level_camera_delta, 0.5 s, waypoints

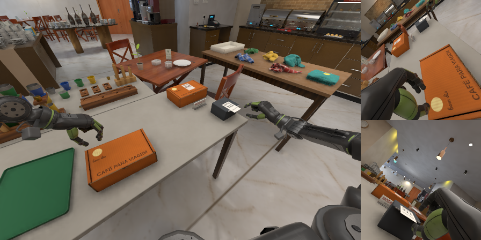R 357 435 554, -49 58 66, -34 -82 46, 18, tips 15 23 125, 15 70 125, 6 44 74, -10 40 66, -21 39 59. L -337 394 322, 1 100 0, -71 0 -70, 29, tips 15 -25 124, 24 -69 125, 6 -69 125, -10 -40 66, -21 -39 60. Base. Head -16 42. Camera 1338, 0 67 74, 100 0 0

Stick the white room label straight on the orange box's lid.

R477521524t500500500i499499500m500500500r500500500l500500500 L499500500500500500499t500500500m500500500r499500500l500500500 B500500500 E500500
